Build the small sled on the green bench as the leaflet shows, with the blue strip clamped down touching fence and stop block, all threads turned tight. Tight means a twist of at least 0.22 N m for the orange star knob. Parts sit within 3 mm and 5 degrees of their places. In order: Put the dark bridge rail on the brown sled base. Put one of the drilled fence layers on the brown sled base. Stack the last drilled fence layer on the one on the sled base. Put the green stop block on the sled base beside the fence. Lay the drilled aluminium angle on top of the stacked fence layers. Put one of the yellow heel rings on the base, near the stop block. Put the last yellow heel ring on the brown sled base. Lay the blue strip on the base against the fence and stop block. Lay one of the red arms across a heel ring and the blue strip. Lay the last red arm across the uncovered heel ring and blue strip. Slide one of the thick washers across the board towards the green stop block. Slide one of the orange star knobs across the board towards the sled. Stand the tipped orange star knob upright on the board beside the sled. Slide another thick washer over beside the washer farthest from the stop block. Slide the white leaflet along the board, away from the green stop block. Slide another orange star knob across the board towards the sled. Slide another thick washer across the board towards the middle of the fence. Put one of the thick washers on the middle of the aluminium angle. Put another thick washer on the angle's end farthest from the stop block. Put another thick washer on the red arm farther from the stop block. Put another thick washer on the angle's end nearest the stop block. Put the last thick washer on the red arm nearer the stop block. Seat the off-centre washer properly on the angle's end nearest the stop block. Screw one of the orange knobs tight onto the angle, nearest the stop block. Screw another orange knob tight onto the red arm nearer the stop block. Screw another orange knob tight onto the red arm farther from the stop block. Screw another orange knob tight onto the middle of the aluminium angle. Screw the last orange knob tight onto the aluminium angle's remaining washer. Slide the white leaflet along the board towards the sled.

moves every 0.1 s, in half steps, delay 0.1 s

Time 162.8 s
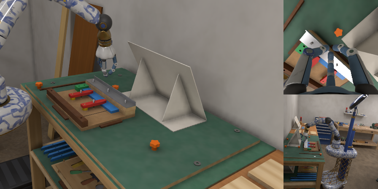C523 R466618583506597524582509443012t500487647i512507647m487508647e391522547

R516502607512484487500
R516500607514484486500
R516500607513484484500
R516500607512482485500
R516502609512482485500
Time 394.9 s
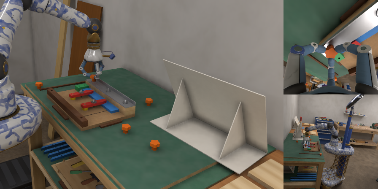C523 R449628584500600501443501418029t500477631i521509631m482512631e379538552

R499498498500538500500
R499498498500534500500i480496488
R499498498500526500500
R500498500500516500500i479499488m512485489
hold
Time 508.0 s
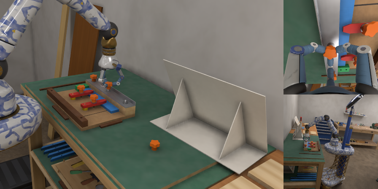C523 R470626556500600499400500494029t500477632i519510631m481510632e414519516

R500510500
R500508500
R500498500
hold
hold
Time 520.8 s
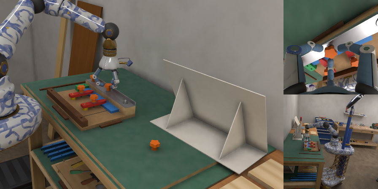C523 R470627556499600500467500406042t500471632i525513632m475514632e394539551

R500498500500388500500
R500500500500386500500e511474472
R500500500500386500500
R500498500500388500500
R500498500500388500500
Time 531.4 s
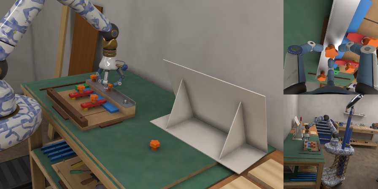C523 R470628556500600499408500461043t500471633i525515632m474515633e417520514

R499500498502510499500t500509500i493496500m507496500
R500500500500510500500t500502500i497498500m503498500
R501500502500510500500t500502498i496498498m504498498
R500500500500512500500t500504497i494496496m506496496
R500498500500516500500t500510495i489493493m512493493
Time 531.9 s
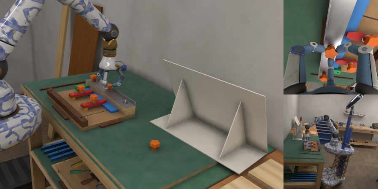C523 R470628556500600500406500467034t500475633i521512632m478513633e416520515

R500498500500536500500t500507497i491495495m509495495
R500498500500560500500t500507497i491496496
R499498498500586500500m508495496
R499500498502604499500t500508497i489495495m509494495e483502523
R500500500502612499500t500508496i489494494m510494494
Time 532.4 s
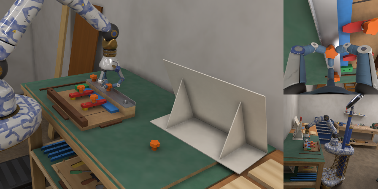C523 R470628556500600500401500512029t500478631i520511631m481511631e415520517

R498500501501614502500
R500500500501614502500
R500500500500614500500
R500500500500614500500e481506528
R501500502500614500500
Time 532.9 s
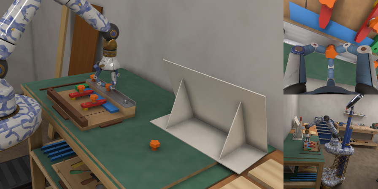C523 R470628556499600500461500592029t500478632i520511631m481511631e411521523

R501500502500614500500
R501500502502612499500
R501500502502614499500
R501500502500614500500e481514530
R503500501500614500500
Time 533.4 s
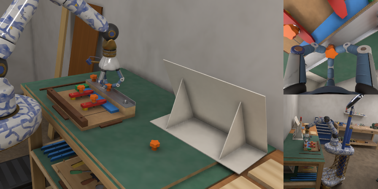C523 R470628556500600501561500579029t500478632i520511631m481511631e406523529

R503500501500614500500
R502500499500614500500
R502500499500614500500e480518533
R502500499500614500500
R502500499499614498500
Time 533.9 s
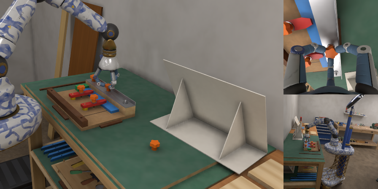C523 R470628556499600500599501485029t500478632i519510631m481511631e401527537

R502500499499614498500
R501500497500614500500e484528531
R503500497502614499500i489496494
R501500497500614500500
R501500497500614500500
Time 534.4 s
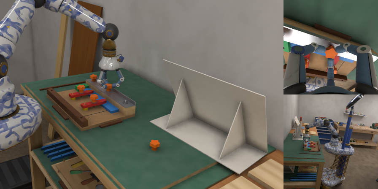C523 R470628556500600500536500407029t500478632i519510631m481511631e396533545

R501500497500614500500e486532531
R501500496500614500500
R501500496500606500500
R501500496500568500500
R501500496500526500500
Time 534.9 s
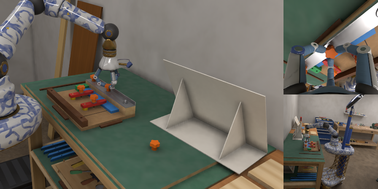C523 R470628556500600500438500422029t500478632i519511632m481511631e393541552

hold
hold
R499500496500494500500t500506497i492497495m508496496
R499500496500488500500t500502499i497499499m503499499
R501500496498486501500t500499500i501500500m500501500
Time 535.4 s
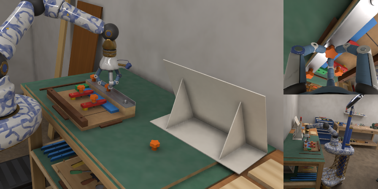C523 R470628556500600500430500429029t500478632i519511632m481511631e393541553

R501500497498486501500t500499500i501500500m499501500
R499500498500484500500t500498500i502501500m499502500
R499500498500478500500t500498500i503501500m498502500
R499500498500460500500t500495500i505502500m496503500e502494495
R499500498500440500500i504502500m496504500
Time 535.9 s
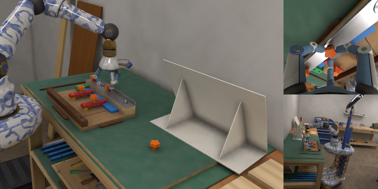C523 R470628556500600500441500419033t500475632i521512632m478512632e393540552

R499500498500416500500m497503500
R500500500500396500500i502502500m499501500
R500500500498388501500e512474474
R498498501498386501500
R500498500500388500500i500500501
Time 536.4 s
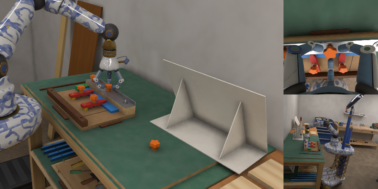C523 R470628556500600500517500402043t500471632i525515632m474515632e396535547

R500498500500388500500i500500501
R500500500498386501500e516480475
R500500500498386501500
R500500500500386500500
R500498500501388502500
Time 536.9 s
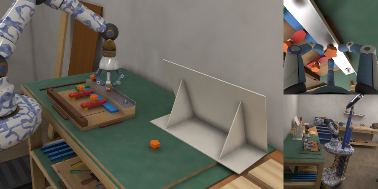C523 R470628556500600499594500467043t500471632i525515633m474515632e400528539

R500498500498388501500e516486475
R501500502498388501500
R500500500500386500500
R501500497500388500500
R500498500500388500500e515490477
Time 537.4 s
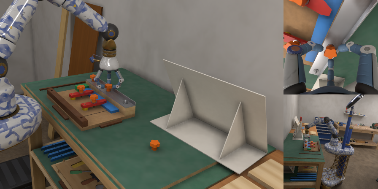C523 R470628556500600500576500565043t500471632i525515633m474515632e405523531

R499498503498386501500
R500500500498386501500
R501500497498386501500
R500500500500388500500
R499498503500388500500
